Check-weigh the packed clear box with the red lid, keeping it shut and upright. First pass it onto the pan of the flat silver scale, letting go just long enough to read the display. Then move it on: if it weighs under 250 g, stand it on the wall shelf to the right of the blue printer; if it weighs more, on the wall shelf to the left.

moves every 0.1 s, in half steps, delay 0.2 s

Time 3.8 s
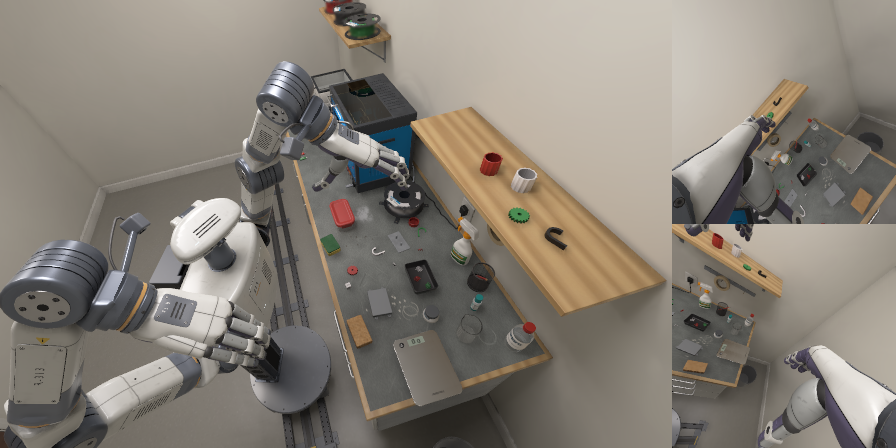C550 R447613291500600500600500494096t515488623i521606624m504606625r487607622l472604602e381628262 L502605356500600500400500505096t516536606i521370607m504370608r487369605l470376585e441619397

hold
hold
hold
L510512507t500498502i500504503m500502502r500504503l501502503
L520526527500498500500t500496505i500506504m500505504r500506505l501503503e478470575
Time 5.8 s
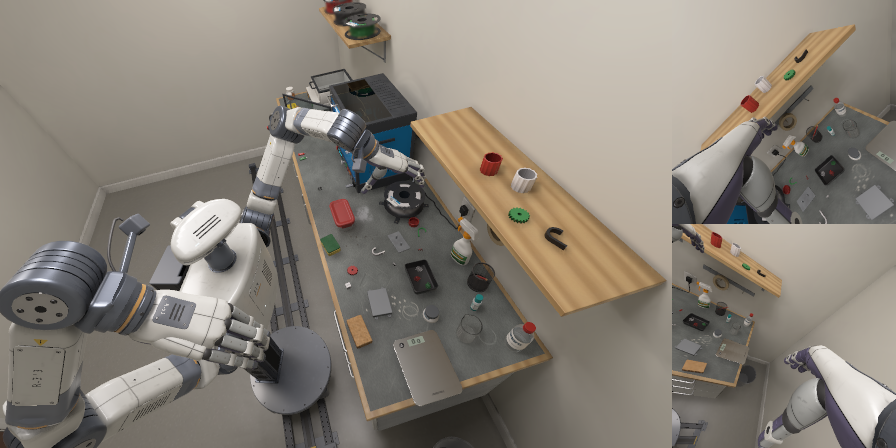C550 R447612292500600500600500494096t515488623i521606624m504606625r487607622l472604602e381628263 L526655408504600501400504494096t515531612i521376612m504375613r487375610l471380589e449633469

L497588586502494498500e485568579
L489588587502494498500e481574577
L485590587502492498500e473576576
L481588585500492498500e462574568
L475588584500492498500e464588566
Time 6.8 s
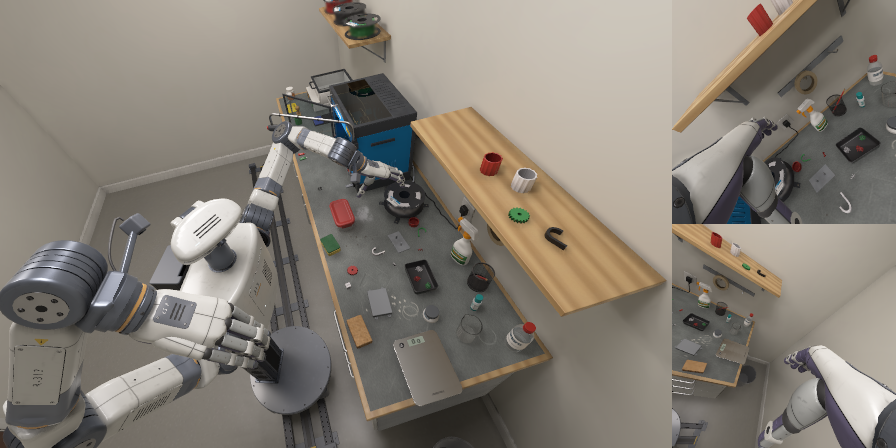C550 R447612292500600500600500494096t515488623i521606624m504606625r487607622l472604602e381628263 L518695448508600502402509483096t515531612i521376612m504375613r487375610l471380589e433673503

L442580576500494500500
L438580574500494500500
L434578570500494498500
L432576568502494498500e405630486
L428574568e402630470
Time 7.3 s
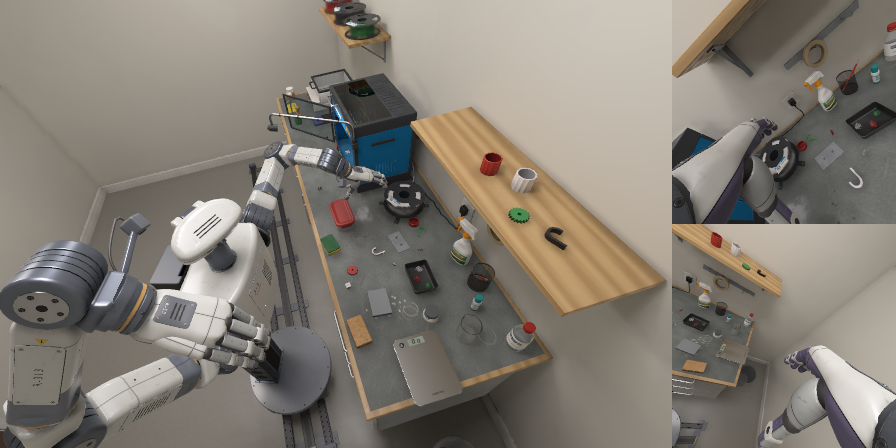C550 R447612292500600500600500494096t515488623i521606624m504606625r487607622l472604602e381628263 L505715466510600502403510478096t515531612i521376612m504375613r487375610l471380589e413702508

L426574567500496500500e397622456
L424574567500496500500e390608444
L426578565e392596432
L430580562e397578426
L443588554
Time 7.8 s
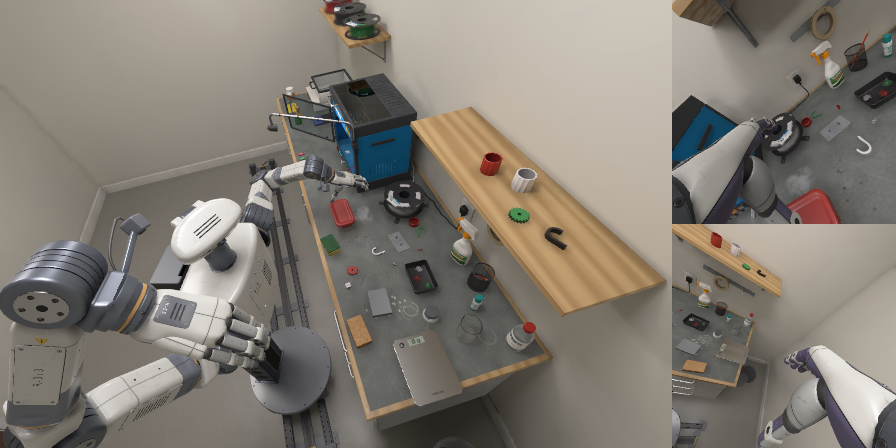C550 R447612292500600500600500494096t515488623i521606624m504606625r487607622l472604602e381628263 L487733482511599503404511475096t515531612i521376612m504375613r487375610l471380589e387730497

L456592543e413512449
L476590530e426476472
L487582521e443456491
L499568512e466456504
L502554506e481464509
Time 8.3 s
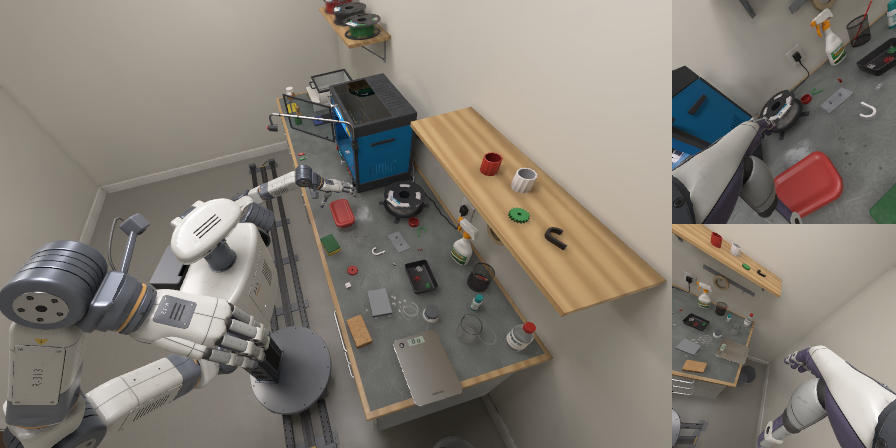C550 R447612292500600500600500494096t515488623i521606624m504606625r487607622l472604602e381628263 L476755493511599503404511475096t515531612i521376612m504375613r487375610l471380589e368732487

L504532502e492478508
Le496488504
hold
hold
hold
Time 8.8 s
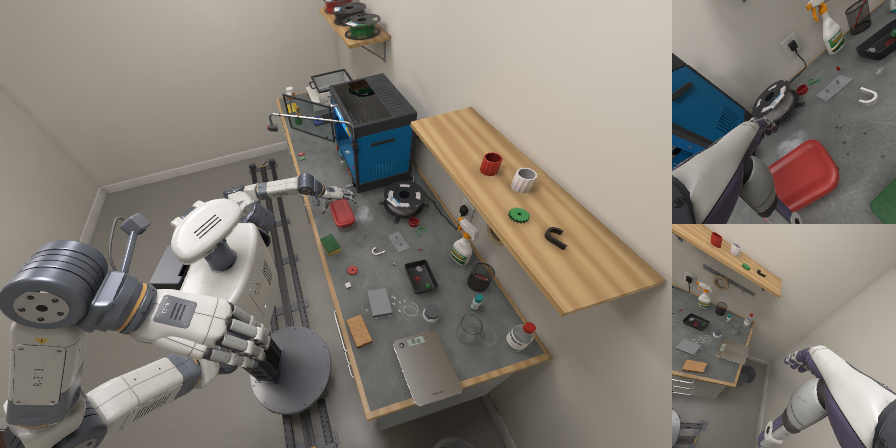C550 R447612292500600500600500494096t515488623i521606624m504606625r487607622l472604602e381628263 L476763494511599503404511475096t515531612i521376612m504375613r487375610l471380589e366727488

L502518504500498500500t500498501i500502501m500501500r500503502l501502502e498490504
L504540508t500490505i500506503m500503501e501478510
L507560512500498500500t500496502i500502501m500501500e503466518
L507568510t500489506i500505503m500503502e507464522
L502568506t501481508i500509504m500506502e509470519
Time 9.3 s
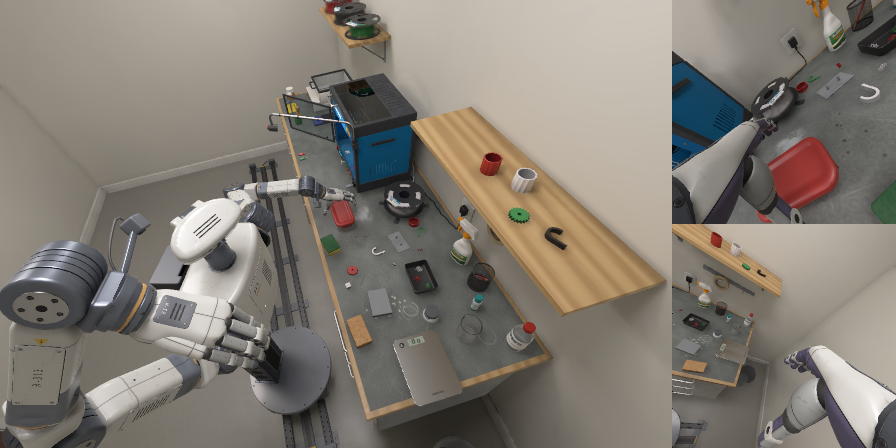C550 R447612292500600500600500494096t515488623i521606624m504606625r487607622l472604602e381628263 L477771496511599503404511473096t515525615i521379614m504377614r487378611l471382591e366723490

L500560502t501479508i500511504m500506502e509486511
L500546502t500512494i500495498m500497500e506506502
L500534500m500496500e504512498
L500520500
hold
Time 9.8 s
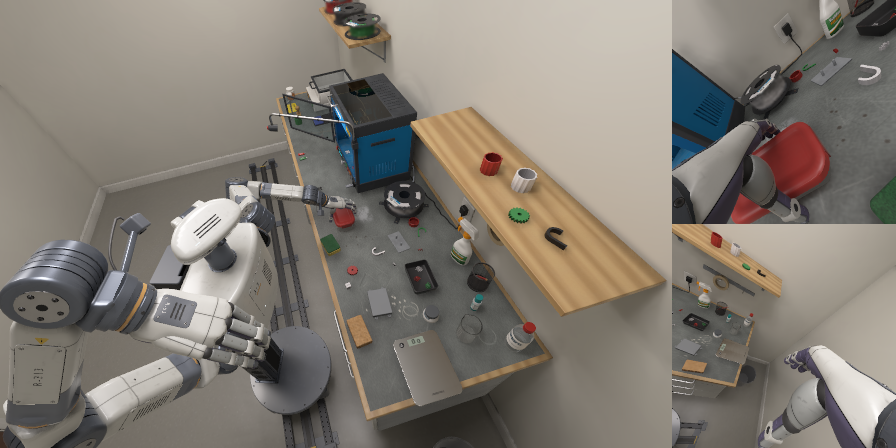C550 R447612292500600500600500494096t515488623i521606624m504606625r487607622l472604602e381628263 L477783496511599503404511473096t515525615i521380615m504378615r487378612l471382591e368721492

hold
Lt500497502i500504503m500505503r500505504l500504504
Lt500495503
Li500505504m500504504r500505504l500505504
Li500505503m500504503r500505503l500505504
Lt500498501i500501501m500505503r500506503l500505504
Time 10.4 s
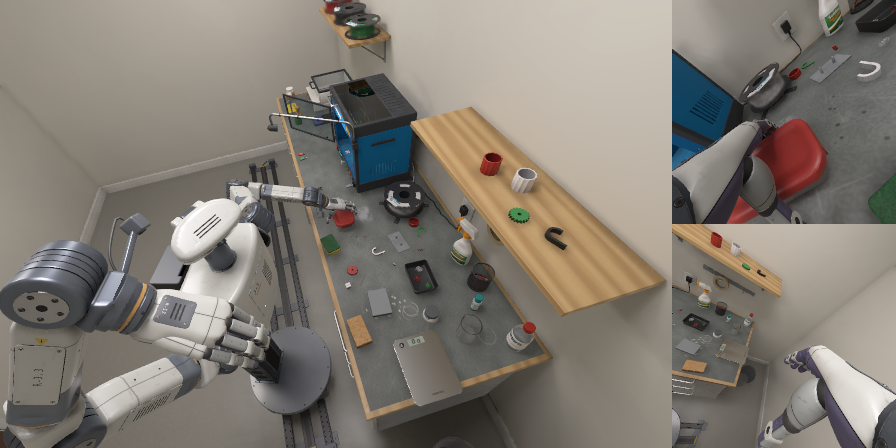C550 R447612292500600500600500494096t515488623i521606624m504606625r487607622l472604602e381628263 L478783496511599503404511473096t515524616i521383617m504383619r487383616l471386595e368721492

Lt500498501i500500499m500506503r500506503l500505504
Lt500497502i500499499m500505503r500505503l501505503
Lt500497502m500504503r500504502
Lt500496502m500504502r500504502
Lt500495503i500499500m500505502r500504501l500499500
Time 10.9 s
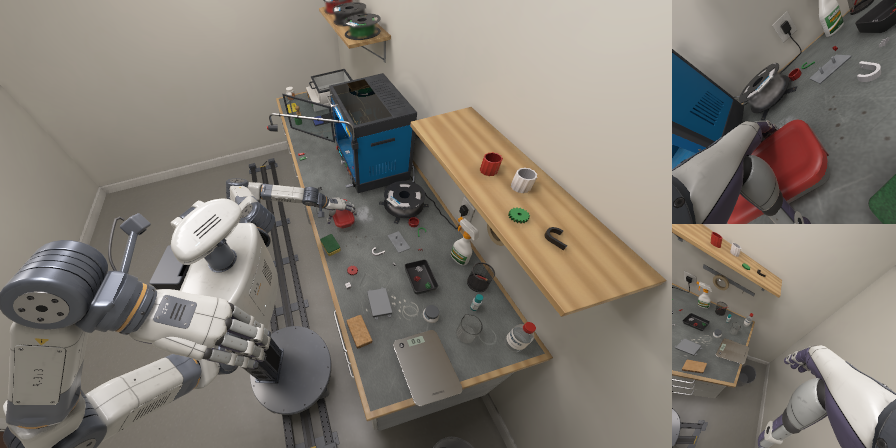C550 R447612292500600500600500494096t515488623i521606624m504606625r487607622l472604602e381628263 L478783496511599503404511473096t515520619i521383617m504391624r488391620l472393600e368721492

Lt500495503m500505501r500504501
Lt500495503m500505501r500498500
Lt501499501m500504500l500501500
Lt500500499m500504500
Lt500492502i500504502m500500499r500502501l500501501
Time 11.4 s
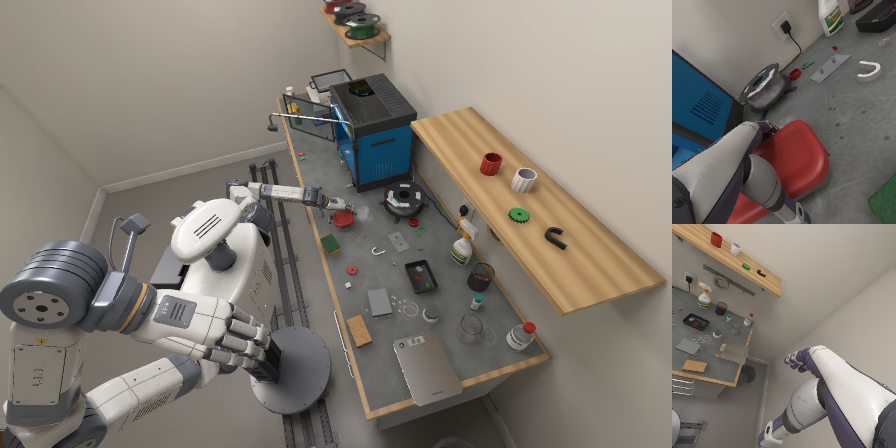C550 R447612292500600500600500494096t515488623i521606624m504606625r487607622l472604602e381628263 L477783496511599503404511473096t515515622i521382617m504397626r487391621l472392600e368721492

Lt500479505i500510504m500503500r500504501
Lt500468505i500515505m500506501r500506501
Lt500469503i500514504m500509501r500507502l500504503
Lt499473503m500511501l500506504
Lm501512501
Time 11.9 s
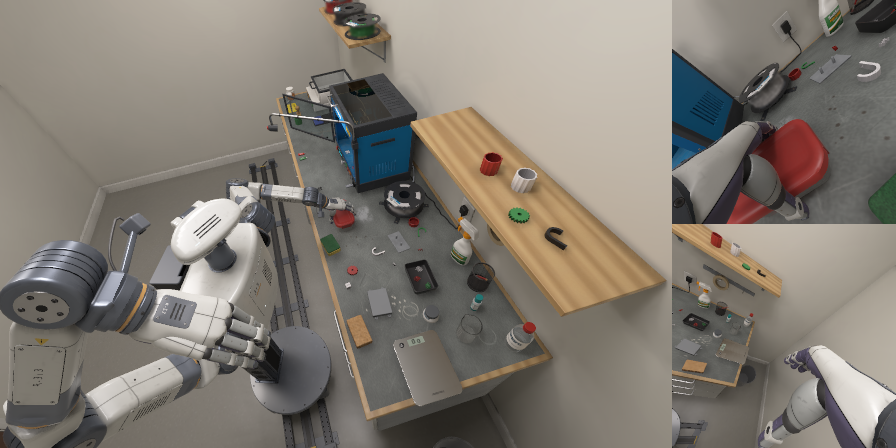C550 R447612292500600500600500494096t515488623i521606624m504606625r487607622l472604602e381628263 L477783496511599503404511473095t516503625i521389620m504397625r487392621l472392600e368721492

Lt497477502l501505503
Lr501507502
hold
hold
L502484496t496475502
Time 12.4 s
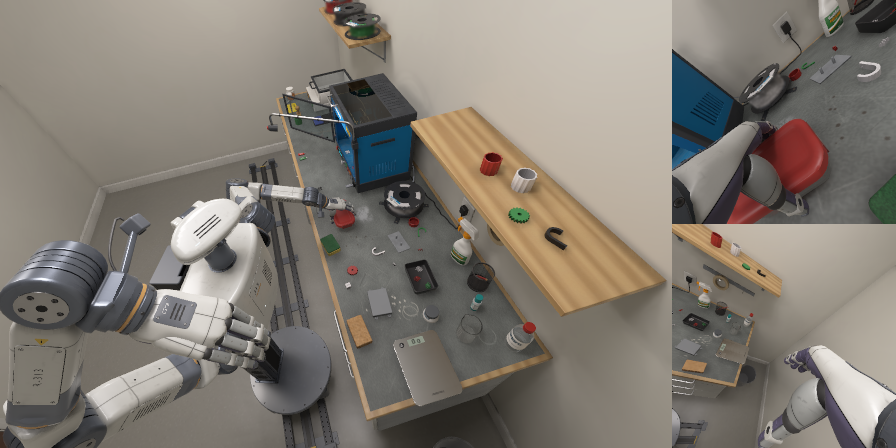C550 R447612292500600500600500494096t515488623i521606624m504606625r487607622l472604602e381628263 L478783496511599504404512474096t517504625i521389620m504398626r487393621l472393601e368721492

L503466490
L511442481
L516430473t495475502r501507502e511486511
L529418456e527492518
L543420441500504500500e548494527
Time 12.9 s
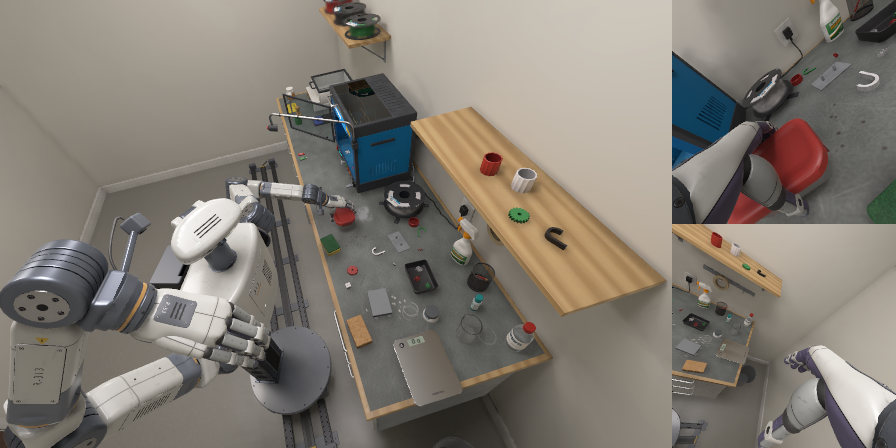C550 R447612292500600500600500494096t515488623i521606624m504606625r487607622l472604602e381628263 L479774493511599503404511473096t516505625i521389620m504398626r487393621l472394601e369719493

L560436426500508500500e577492539
L571454420500510500500e599468552
L577474413500512500500e624432559
L579488409500514500500e639408554
L578496405500514500500e655404539
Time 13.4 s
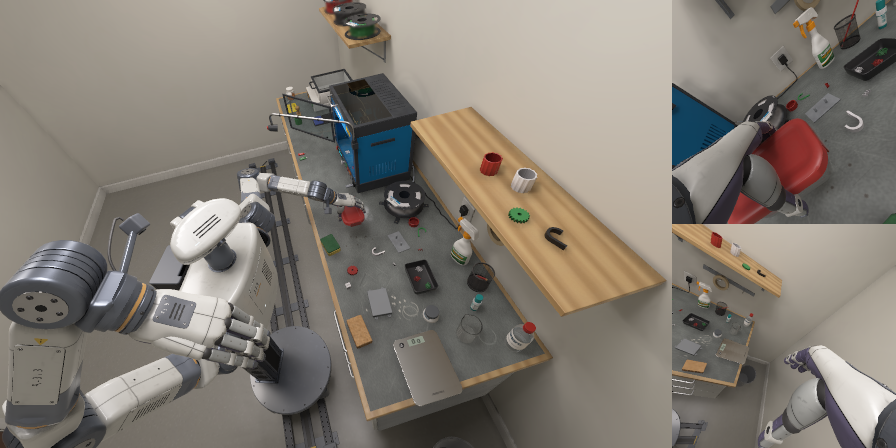C550 R447612292500600500600500494096t515488623i521606624m504606625r487607622l472604602e381628263 L495760474511599503403511480096t516505625i521389620m504398626r487393622l472394601e388712503

L578496403500516500500t495475502e656418523
L574498399498516500500
L572496399498518500500
L570496398500518498500
L566496398500518498500
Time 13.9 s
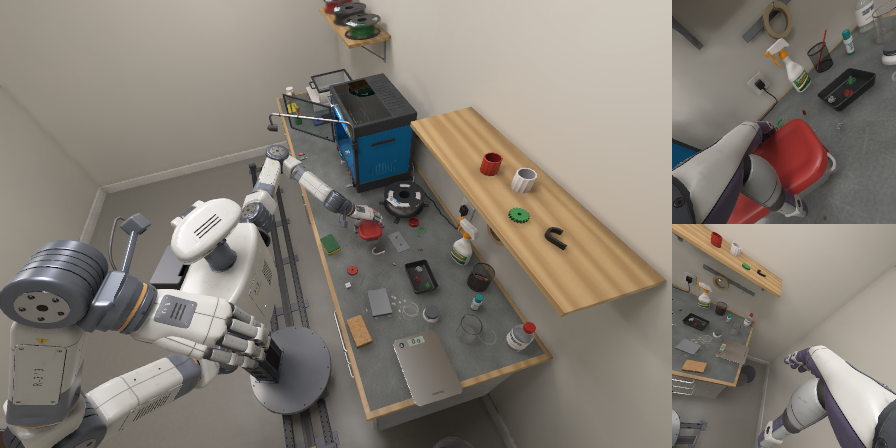C550 R447612292500600500600500494096t515488623i521606624m504606625r487607622l472604602e381628263 L513760450511599500401511493096t515505625i521390620m504398626r487393622l472394601e424694508

L562498394500518500500
L558498394500520500500
L556496392500520500500
L552498393500520500500
L550496391500520498500e594486432
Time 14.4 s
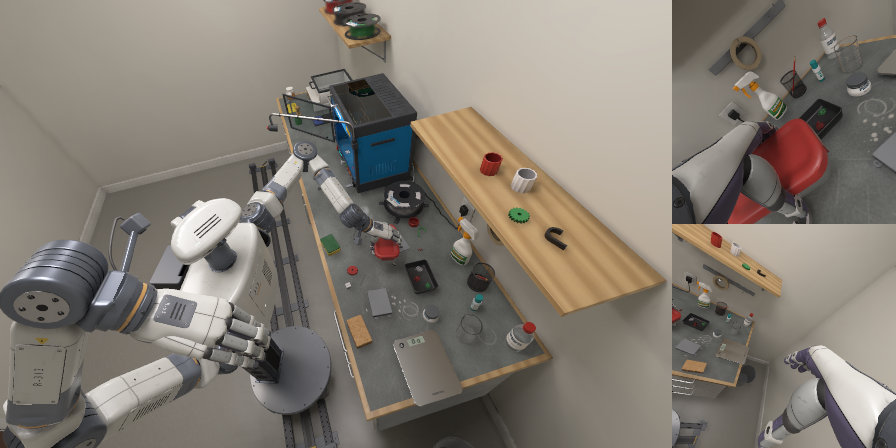C550 R447612292500600500600500494096t515488623i521606624m504606625r487607622l472604602e381628263 L526759427511599499401511508096t515505625i521390620m504398626r487393622l472394601e453688497

L545498389500520498500e590488424
L541498385500520498500e583490421
L537498384498520500500t496476502i501511504r502508502l501503502e575494419
L533500384500518500500
L531498384500518500500
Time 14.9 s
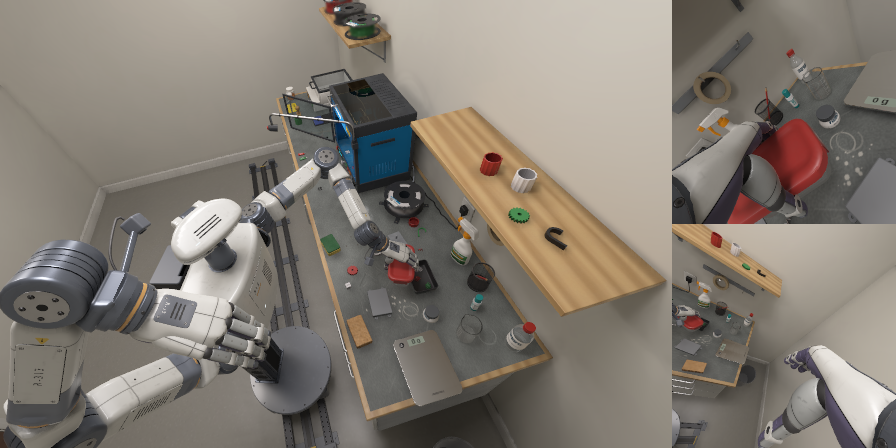C550 R447612292500600500600500494096t515488623i521606624m504606625r487607622l472604602e381628263 L538759397510599497404511525096t514505624i521390620m504399626r488394622l472394601e475686479

L527500382500518500500e559502410
L525500382498518500500e551502411
L521500381498516498500e546504405
L515502381500516498500e540508403
L511500379500514498500t498476502r500508502l500503502e534506402
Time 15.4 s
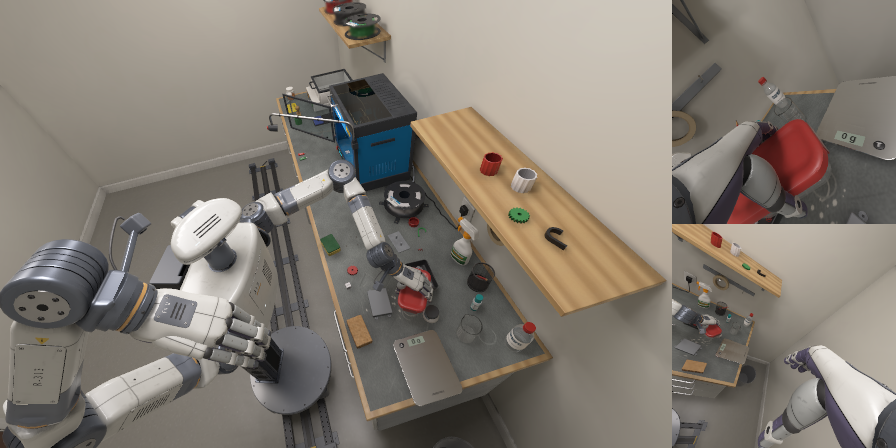C550 R447612292500600500600500494096t515488623i521606624m504606625r487607622l472604602e381628263 L544760372509599495408511538096t514506624i521390620m504399626r488394622l472394601e488686457

L511500379500512500500e528510400
L507500379500512500500e522508398
L505504379500510500500e517514391
L503508382500508498500e510518395
L503518388e504528396
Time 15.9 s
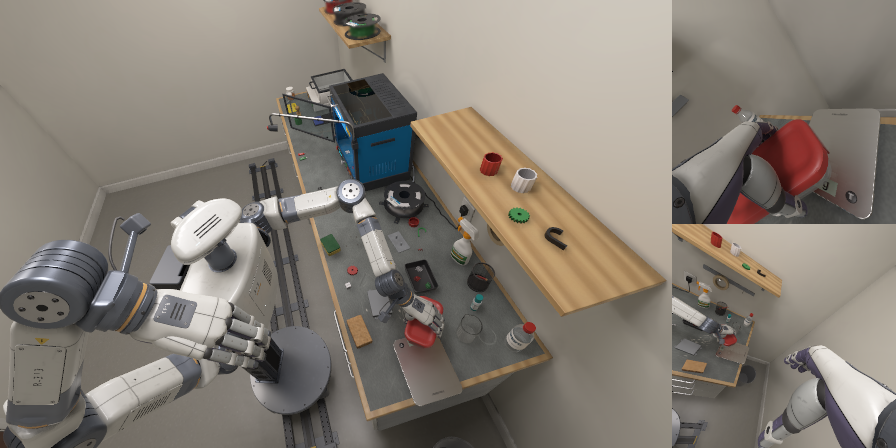C550 R447612292500600500600500494096t515488623i521606624m504606625r487607622l472604602e381628263 L546760339509599495413510548095t514505624i521390620m504399626r487395622l472394601e495688432

L504534404e498536406
L503550424e493554422
L505558452e493568446
L506556470t499476502i500510503e490572469
L505550484e491566481
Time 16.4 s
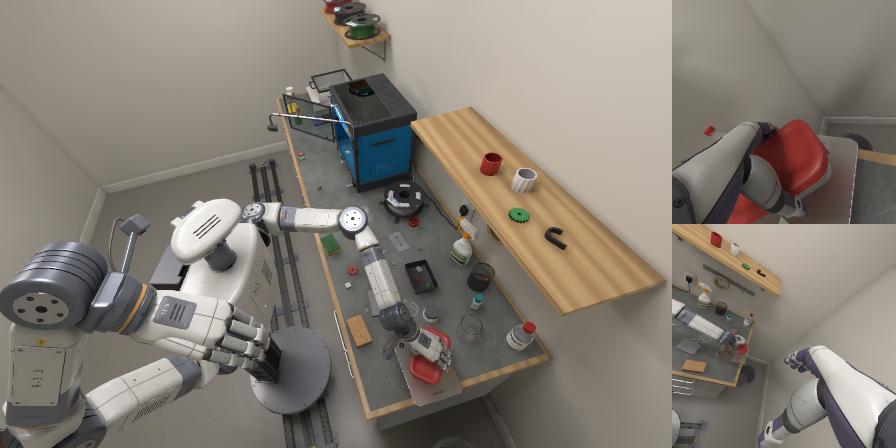C550 R447612292500600500600500494096t515488623i521606624m504606625r487607622l472604602e381628263 L547770320509599495413510549095t515505624i521390620m504399626r487395622l472394601e495699411

L504538492e491554490
L502520496
hold
hold
hold
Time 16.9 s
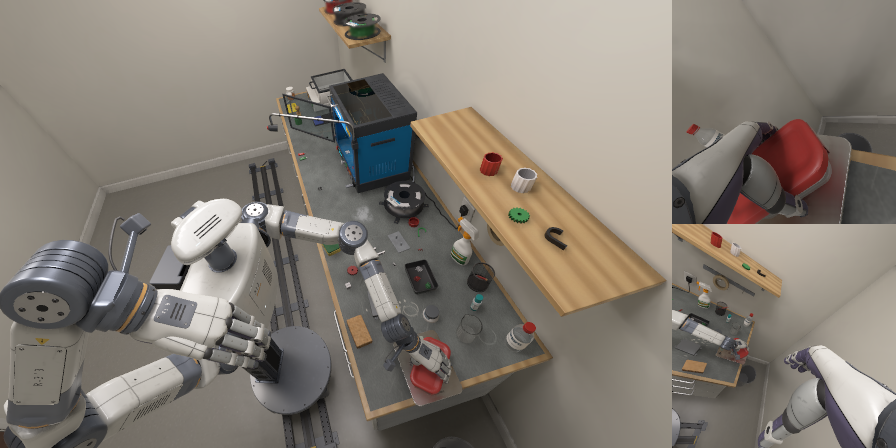C550 R447612292500600500600500494096t515488623i521606624m504606625r487607622l472604602e381628263 L548777318509599494413511549094t515505624i521391620m504399626r487395622l472394602e493709408

hold
hold
hold
hold
L500498502
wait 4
L498504500t497477502m500510500r501508502l500502501
L498510500e496520502
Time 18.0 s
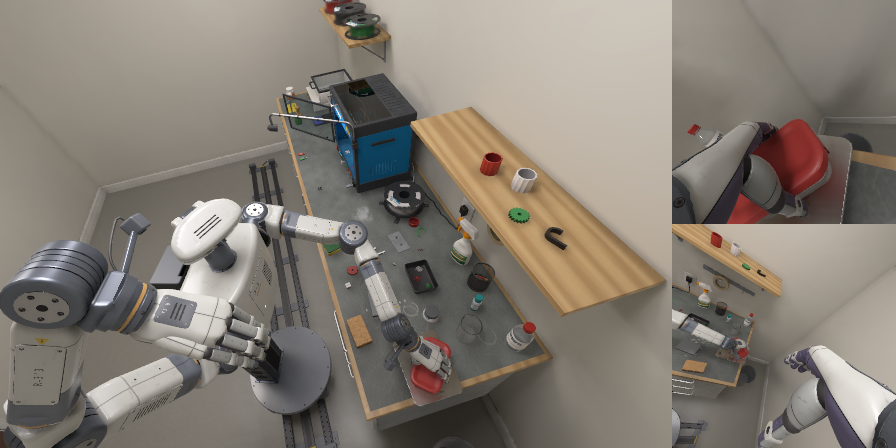C550 R447612292500600500600500494096t515488623i521606624m504606625r487607622l472604602e381628263 L548777318509599494413511549094t515505624i521391620m504400626r487395622l472394602e493709409

L500514500e494528502
L500514500e494528500
L500512500e494522500
L498516500e494522500
L500500500500500500500e500498502
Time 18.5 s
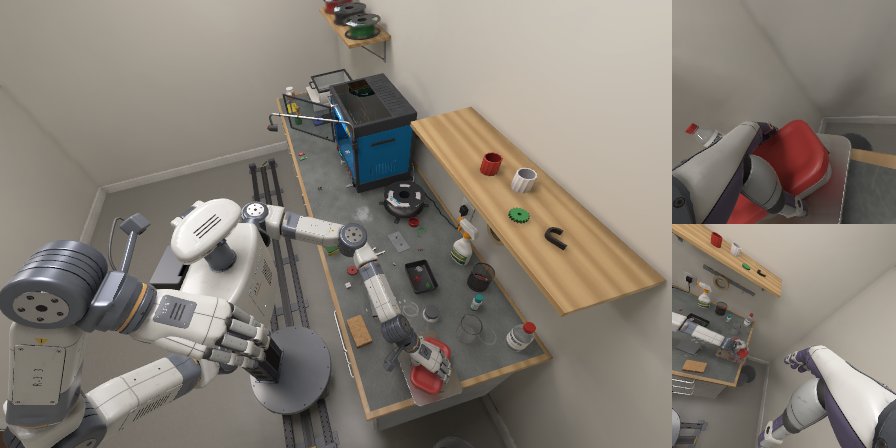C550 R447612292500600500600500495096t515488623i521606624m504606625r487607622l472604602e381628263 L548779318510599494414512549094t515505624i521391620m504400626r487395622l472395601e492714409

L500498502500500502500
hold
hold
hold
hold
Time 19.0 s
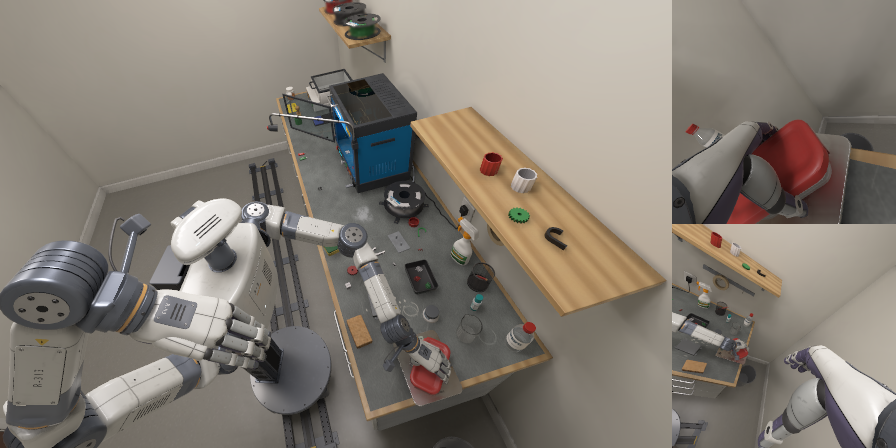C550 R447612292500600500600500494096t515488623i521606624m504606625r487607622l472604602e381628263 L548778318510599495414512549094t515505624i521391620m504400626r488395622l472395602e492714409

L500502500t498483503i500507503m500507501r501506501
Lt499494501i500502501m500502500r500502501l500501500
Lt500500501i500499499m500499500r500499500l500499499
Lt500501500i500497498m500497500r500496499
Lt500501500i500495497m500495500r500495498l500495497
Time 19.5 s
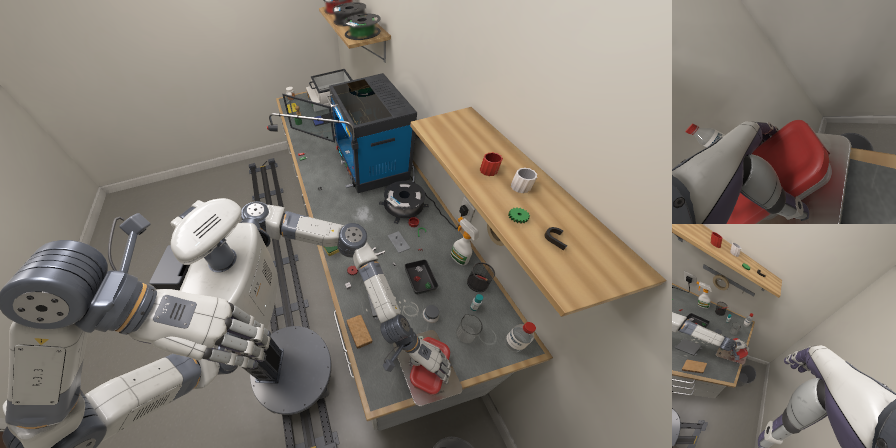C550 R447612292500600500600500494096t515488623i521606624m504606625r487607622l472604602e381628263 L548778318510599495414511549096t516510624i521390620m504399626r487394622l472395602e492714409

Lt499509496i500484488m500486492r501488492l500488491
Lt500517489i500482486m501480487r500483488l499484486
L500500500t500517489i500488492m501484490r500489492l499490491
Lt498506494i500498499m500494496r500497498l499498498
Lt498499500i500505505m500501501
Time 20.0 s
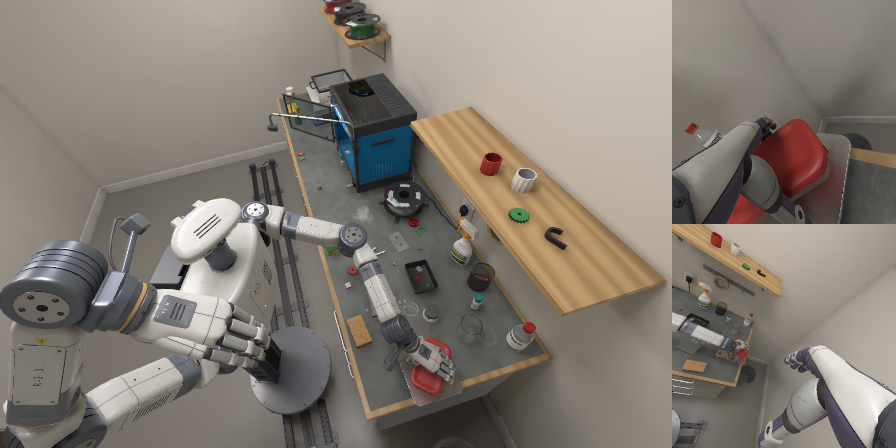C550 R447612292500600500600500494096t515488623i521606624m504606625r487607622l472604602e381628263 L548779319510599494414511549096t516530613i521370606m504377615r487376611l471380589e492714409

Li500507506
Li500507506
hold
hold
hold
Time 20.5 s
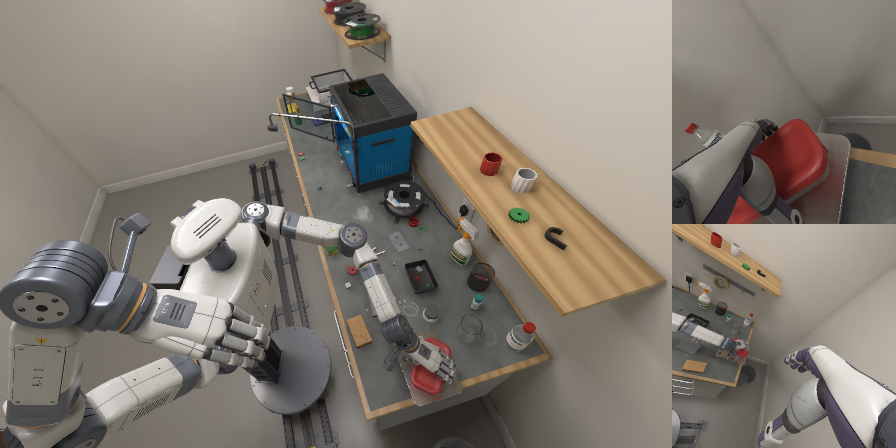C550 R447612292500600500600500494096t515488623i521606624m504606625r487607622l472604602e381628263 L547779319510599494414511549096t515527614i521379614m504379616r488378612l471382591e492714409

hold
hold
hold
L500500498
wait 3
Lt500497502i500505504m500505504r500505504l501504503
hold
Li500506504m500506504r500505504l500503503
Lt500498502i501507504m500506504r500506504l500502503
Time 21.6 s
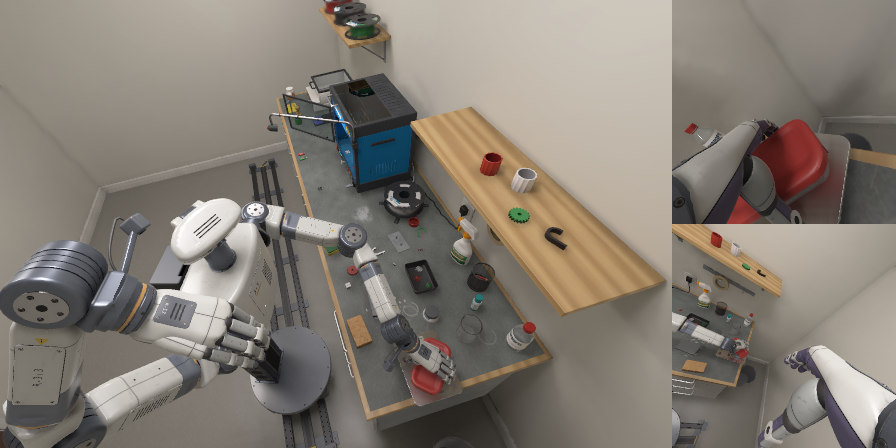C550 R447612292500600500600500494096t515488623i521606624m504606625r487607622l472604602e381628263 L547779318510599494414511549096t515525616i521383618m504382619r488382615l472385594e492714409

Lt500497501i501501500m500506503r500506503l500503503
Lt500497501m500506503r500506503l500505504
Lt500496502i500498499m500506503r500506503l500506505
Lt501497502m500505502l500509506
Lt501497502i500499500m500505501r500504502
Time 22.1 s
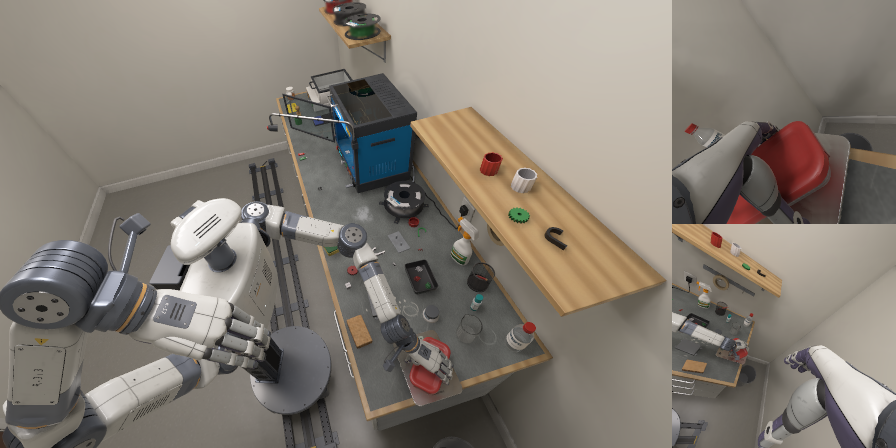C550 R447612292500600500600500494096t515488623i521606624m504606625r487607622l472604602e381628263 L547779318510599494414511549096t515521618i521385619m504392624r488391620l472391599e492714409

Lt500495503m500505500r500504501l500501501
L500502500m500505500r500505500
Lm500505500r500504500
Lt500501499m500505500r500504500
Lm500505500r499500500
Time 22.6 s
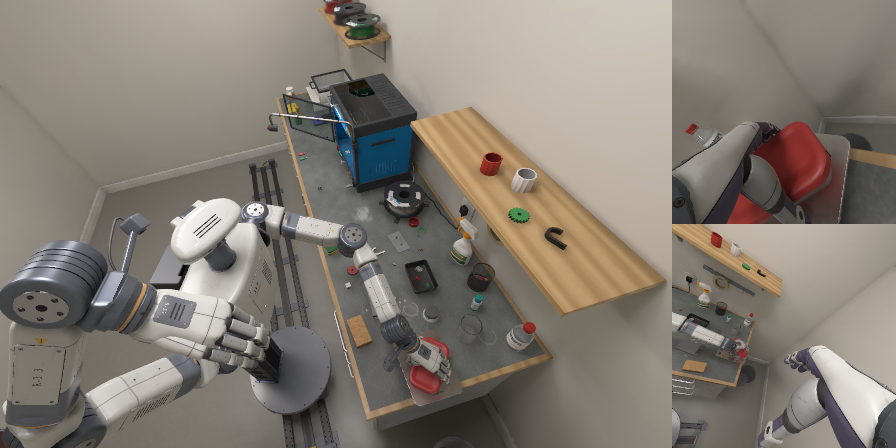C550 R447612292500600500600500494096t515488623i521606624m504606625r487607622l472604602e381628263 L547779318510599494414511549096t515516621i521384619m504399625r488397622l472395602e492714409

Lt500493502i500505502m500501500r499500500
Lt500479506i499510504m500503501r500502500
Lt500468506i499515505m500506501r500504501
Lt500469503i499514504m500511500r501506501l500502501
Lt499473503i500514504m500513500r501507501
